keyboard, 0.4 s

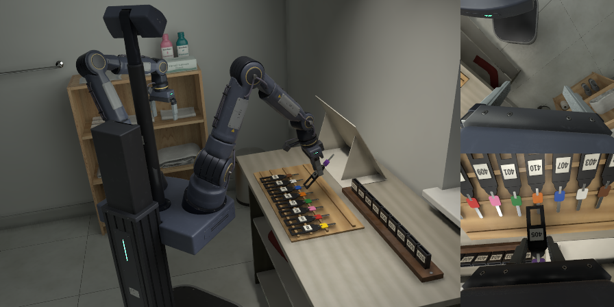R 277 833 1566, 27 96 6, -21 0 98, 39. L -346 683 1899, 0 100 0, -84 0 54, 110. Base. Camera 955, -3 43 90, 100 8 0

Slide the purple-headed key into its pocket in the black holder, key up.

R> d61 r22 s87 i4 l19 x10
